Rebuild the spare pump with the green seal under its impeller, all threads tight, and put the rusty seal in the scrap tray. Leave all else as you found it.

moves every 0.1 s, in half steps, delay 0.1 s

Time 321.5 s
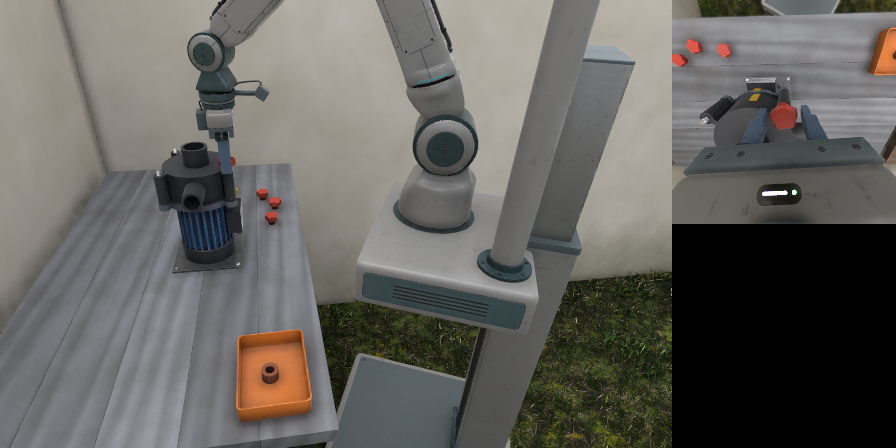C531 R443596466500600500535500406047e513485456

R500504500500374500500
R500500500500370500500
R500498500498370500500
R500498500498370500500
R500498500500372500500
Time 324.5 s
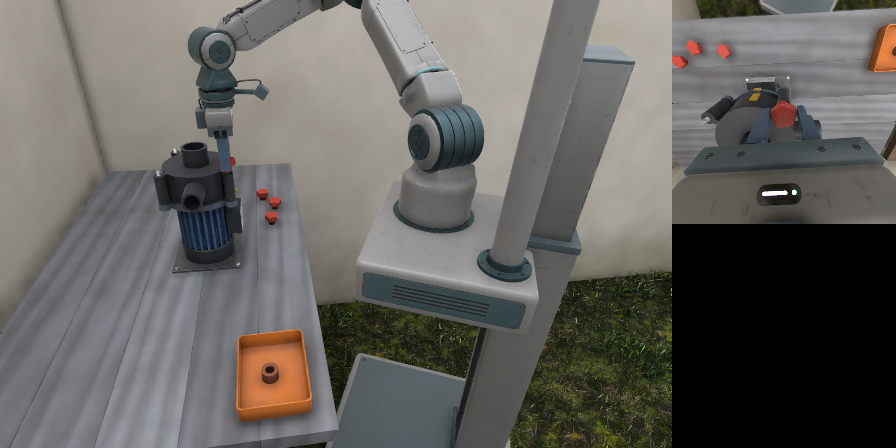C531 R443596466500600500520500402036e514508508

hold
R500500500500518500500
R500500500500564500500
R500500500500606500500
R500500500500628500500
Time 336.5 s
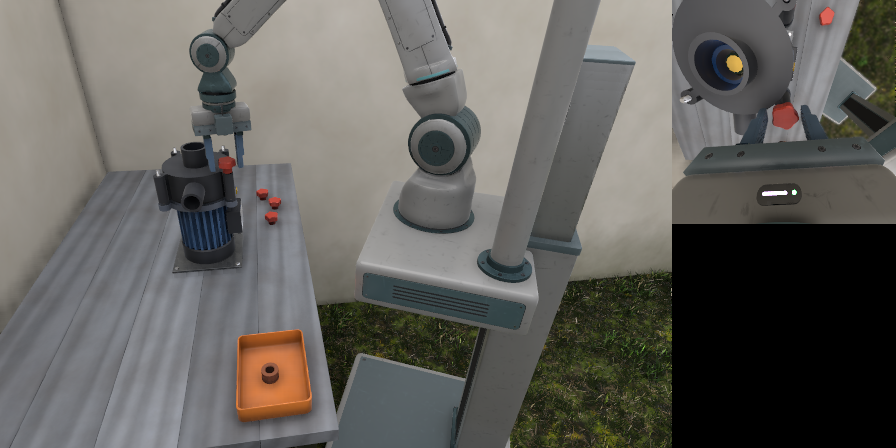C531 R443596466499600500583500555047e514485465

R500500500500376500500
R500500498500376500500
R500498500500378500500
R500498500500378500500
R500500500500378500500e501510539
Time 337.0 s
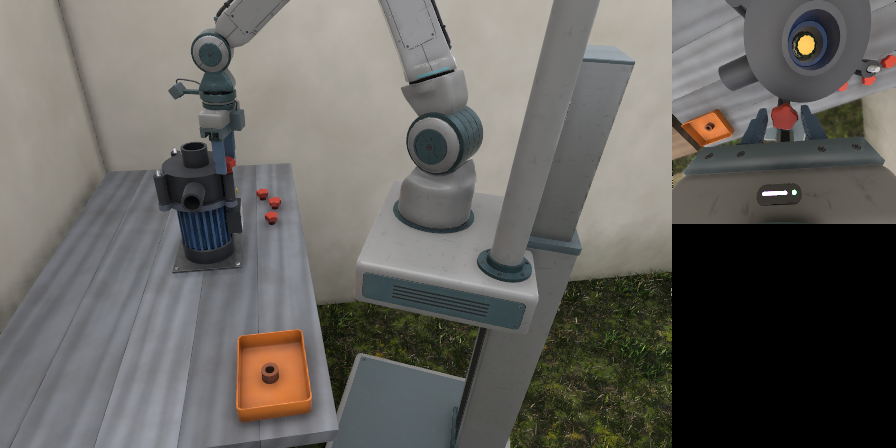C531 R443596466499600500492500600047e515487472

R500500500500376500500
R500500500500376500500
R500500500500376500500
R500500500500378500500
R500500500500378500500
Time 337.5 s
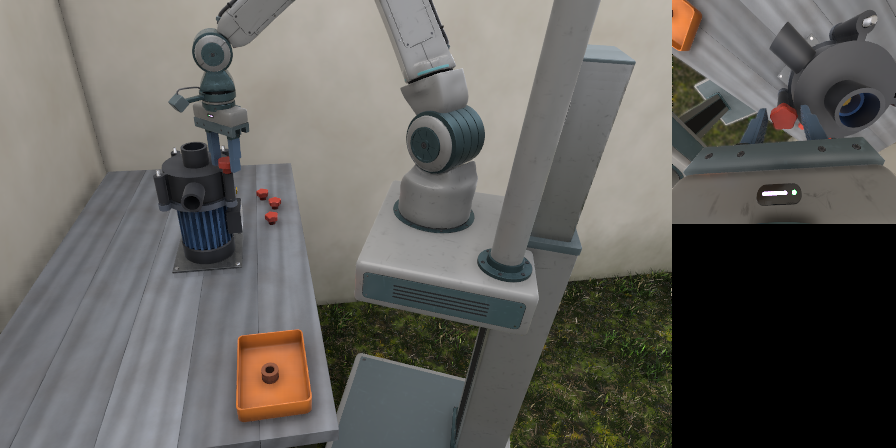C531 R443596466500600500408500540047e515490482

R500500500500378500500e501524551
R500500500500378500500
R498500502500378500500
R500500500500376500500
R500500498500376500500
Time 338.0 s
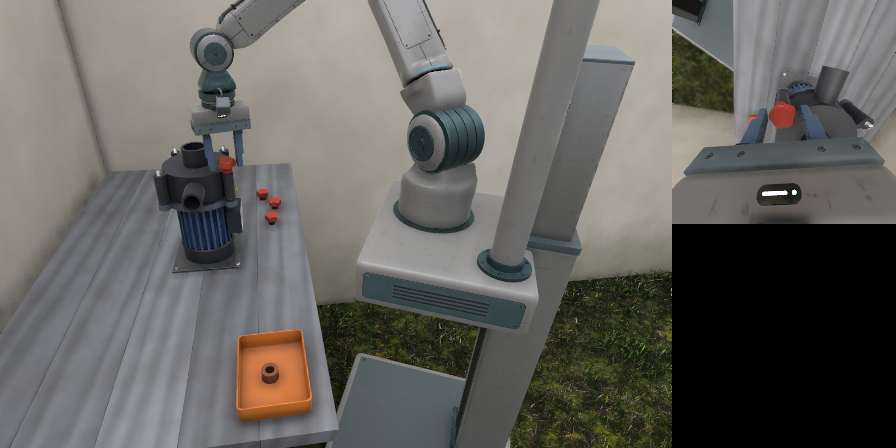C531 R443596466501600500421501439047e515496494

R500500500500378500500e499540558
R500500502498378502500
R500500502498378502500
R500500500500380500500
R500500498500416500500
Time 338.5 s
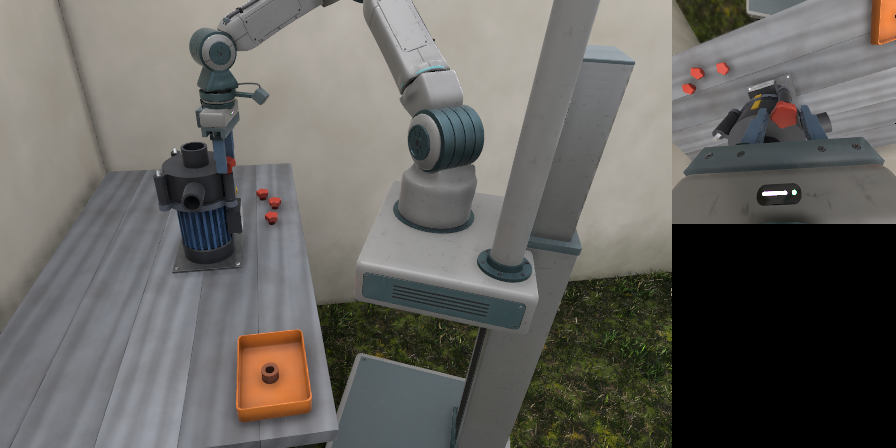C531 R443596466500600500515500401047e515507508

R500500498500460500479
hold
hold
hold
R500500502500504500500
R500500502500542500500
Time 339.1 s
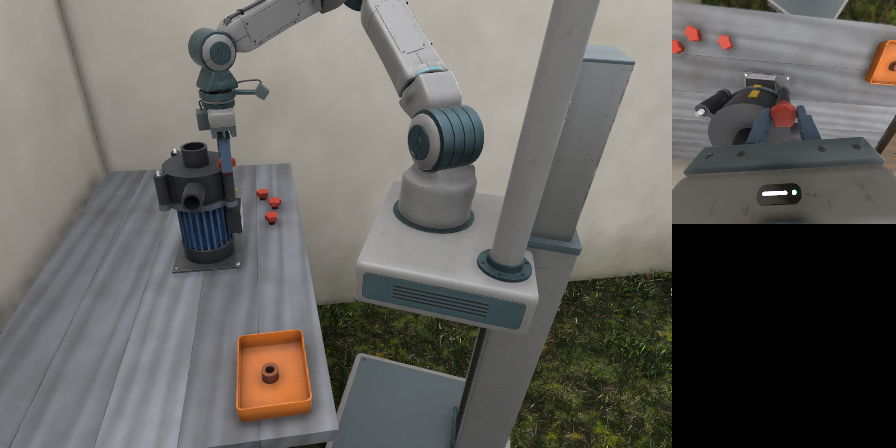C531 R443596465500600500532500405036e514509509

R500500500500588500500
R500500500500620498500e503456452
R500500500500628498500
R500500500500630498500
R500502498500630498500
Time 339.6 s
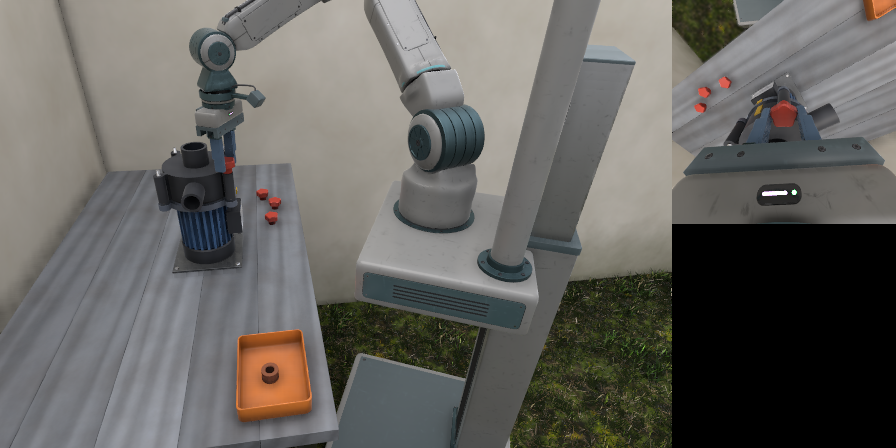C531 R443596466500600500451500413036e516499498

R500502498500630498500e500468447
R500502498500628498500
R499502496500628498500
R499502496500628498500
R497502497500628498500
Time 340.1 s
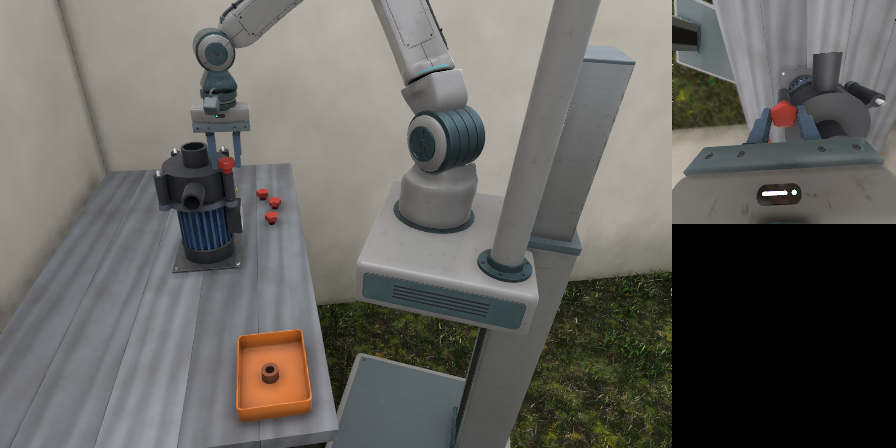C531 R443596466499600500400499506036e516491484

R497502497500628498500e493486461
R497502497500628498500
R495502497498628498500
R495502497498630498500
R495502497498630498500
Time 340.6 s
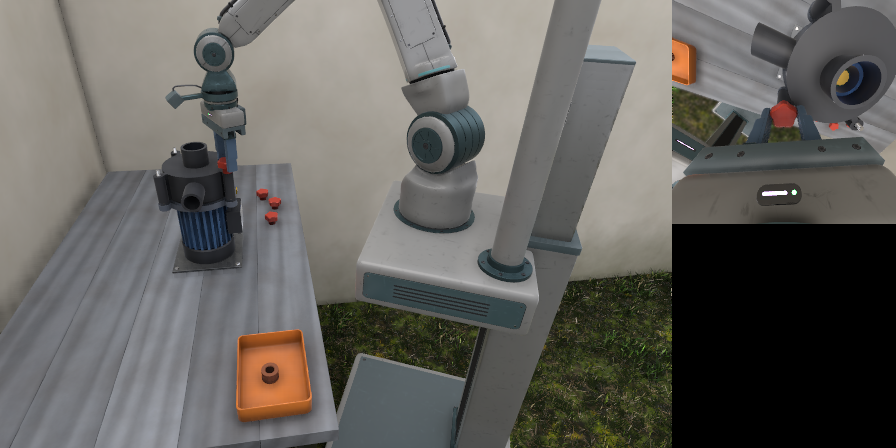C531 R444596466499600501462499592036e515487473

R493504497498628498500
R494504499498628500500
R494504499498628500500e493498479
R494504501498628500500
R494504501498628500500
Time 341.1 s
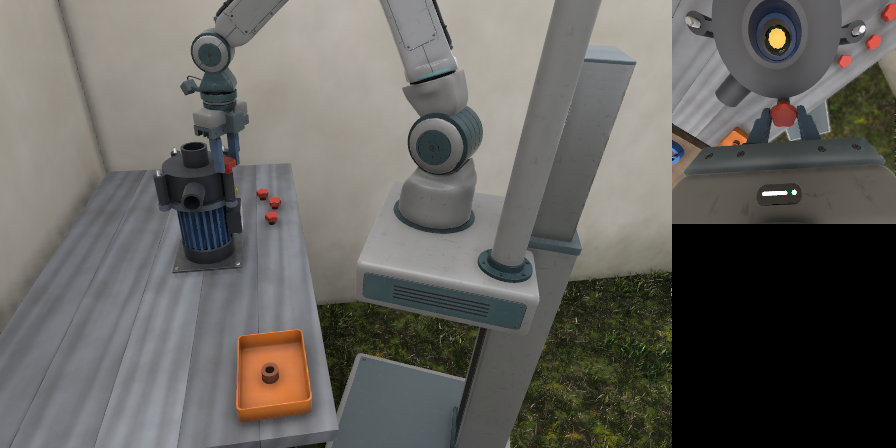C531 R444596465500600501566499575036e514485465

R496504501500630500500
R497504503500630500500
R497504505500630500500
R499504504500628500500e496500484
R498504502502626500500
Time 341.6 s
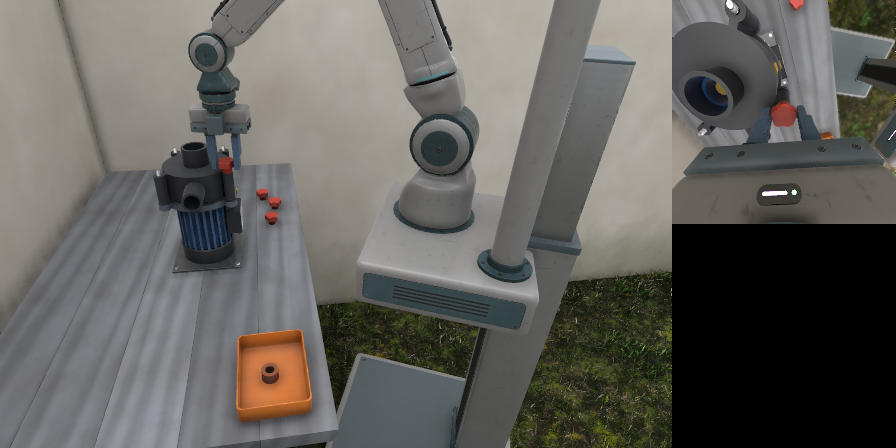C531 R443596465500600500596500473036e513485459

R501504504502612500500
R501504504502592500500
R503504503502570500500
R502504502502554500500
R502504502502534500500
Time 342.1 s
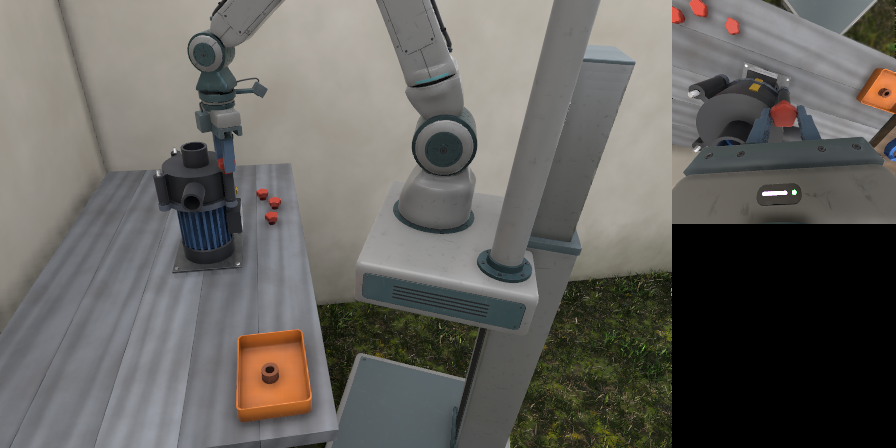C531 R443596465500600500545500411036e513485456

hold
hold
R502504502502498500518
hold
hold
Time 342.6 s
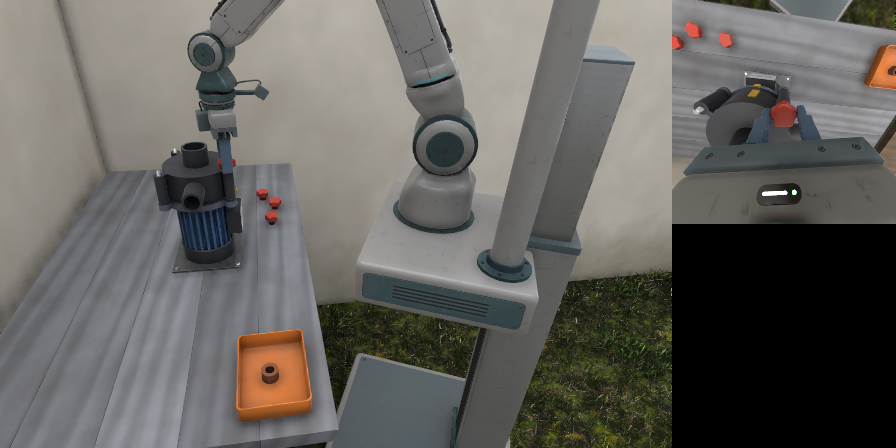C531 R443596466500600500536500407055e513485455

hold
R500500500500500500500
R500484500
R500462502
R502450508500492500500
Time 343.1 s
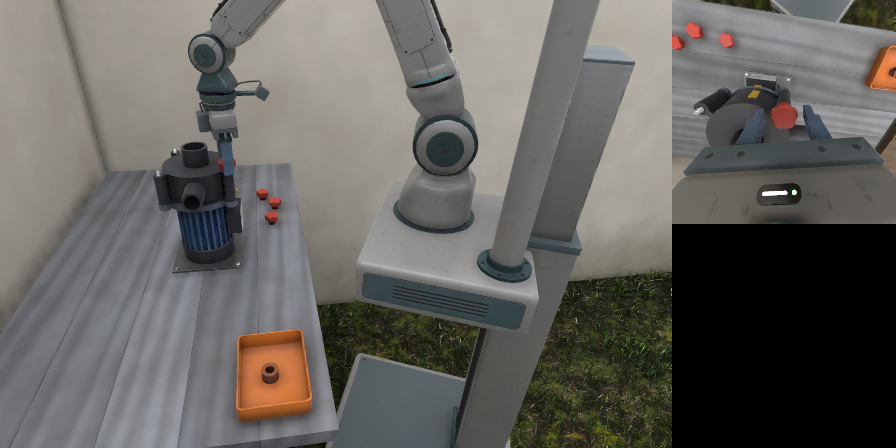C531 R443594466500600500536500407054e514484455

R503450520500484500500
R501460547500468500500
R502472580500452500500
R504484608500440498500
R506494624500432498500
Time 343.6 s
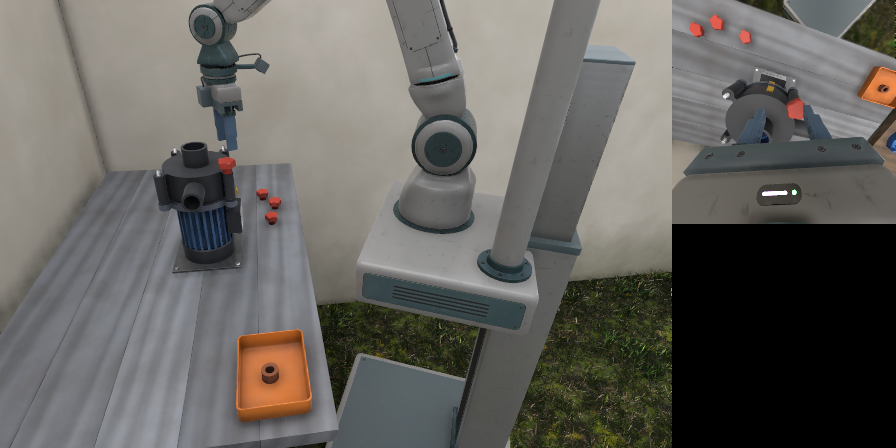C531 R444584477500600500559500419054e518483459

R506504632500428500500
R506512634500426500500e485520567
R505524630500426500500
R505534628500424500500
R503550622500424502500
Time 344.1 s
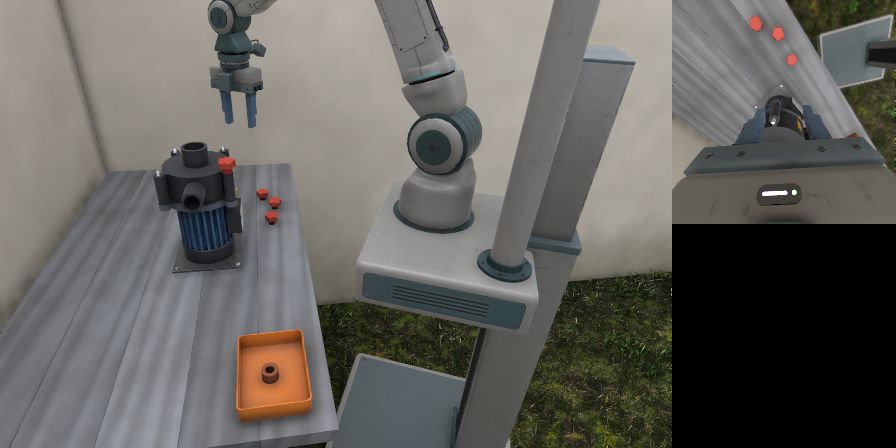C531 R445587510500600500595500469054e513489476

R504562616500426502500
R505578603500426502500
R503590594500426500500
R503604577500426500500
R502614563500426502500
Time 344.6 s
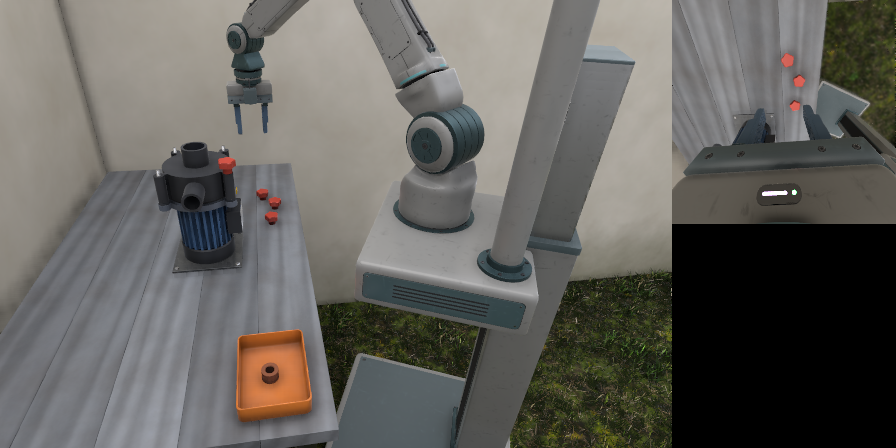C531 R446605537500600500595500532054e507503497

R502620547500428502500e487574577
R501620533500430502500
R501612520502436502500
R501598512502444502500
R499576504500456500500
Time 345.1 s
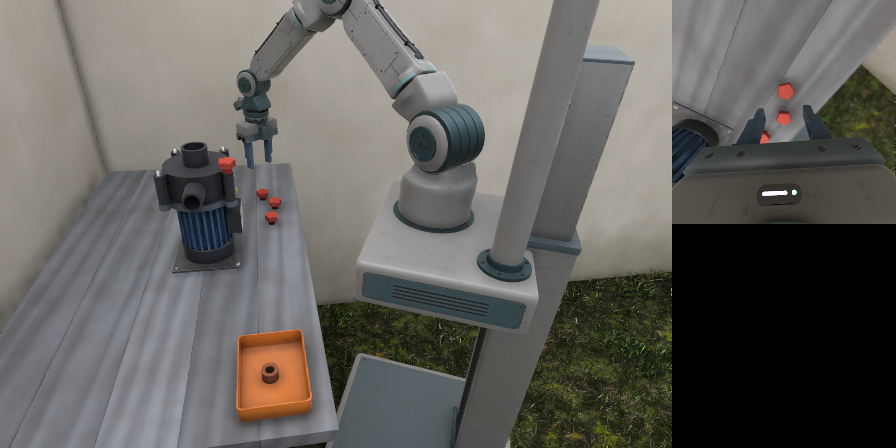C531 R447635546500600500560500580054e504521513

R500558502500466500500
R498534500500480502500
hold
hold
hold
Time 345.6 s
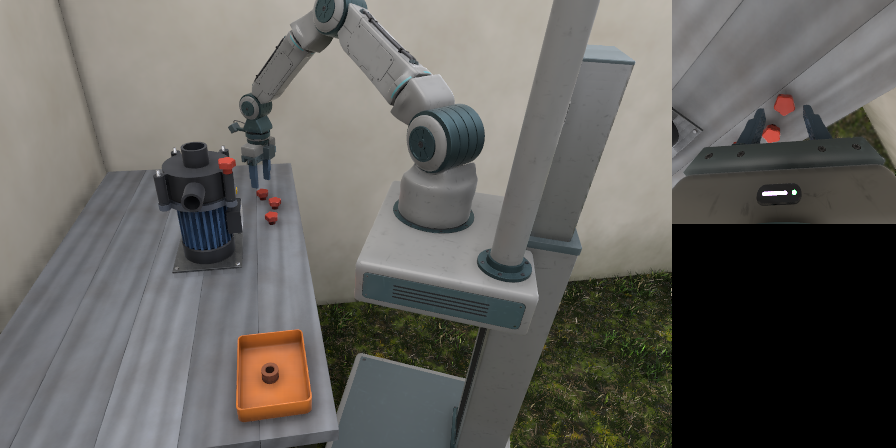C531 R446645547499600500542501591054e503526516

hold
R502516502
R502532502
R502546500
R500544500
R500538498
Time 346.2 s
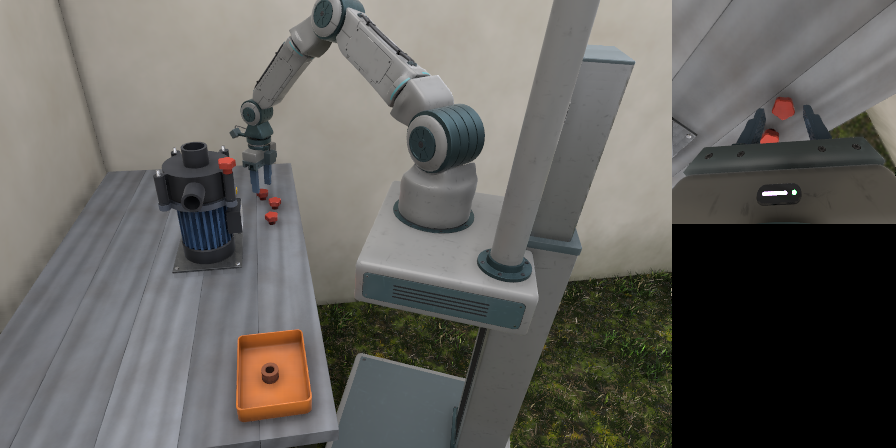C531 R447652547499600500542501591054e500531517

R500526500
R500514500
hold
R500500500
hold
